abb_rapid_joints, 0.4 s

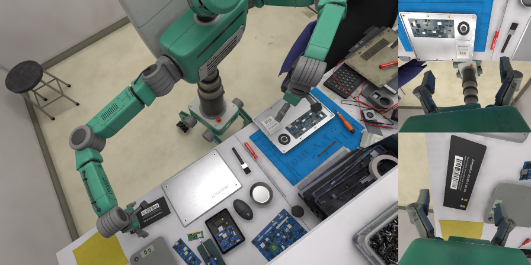R joints 118 107 69 91 -96 -95 -84, 279 -755 845, 0 3 -100, 94 -33 -1, 116. L joints 114 2 82 80 115 87 -105, 472 -51 1011, 0 0 -100, 0 -100 0, 116. Torso joints 233. Base. Camera 544 -502 1767, -33 20 -92, 74 66 -12
T_ROB_R: MoveAbsJ [117.7,106.6,68.6,91.4,-95.8,-95.5,-84.3], vmax, fine, tool0;
T_ROB_R: g_MoveTo 116.0;
T_ROB_L: MoveAbsJ [114.4,2.3,81.6,79.7,115.3,87.5,-104.9], vmax, fine, tool0;
T_ROB_L: g_MoveTo 116.0;
Set_torso [232.7];
Set_base [0.0,0.0,0.0];

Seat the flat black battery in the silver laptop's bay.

T_ROB_R: MoveAbsJ [117.3,108.3,70.2,91.6,-98.3,-96.1,-84.4], vmax, fine, tool0;
T_ROB_L: MoveAbsJ [114.4,2.3,81.6,79.6,115.3,87.5,-104.9], vmax, fine, tool0;
Set_base [0.1,-0.2,0.0];
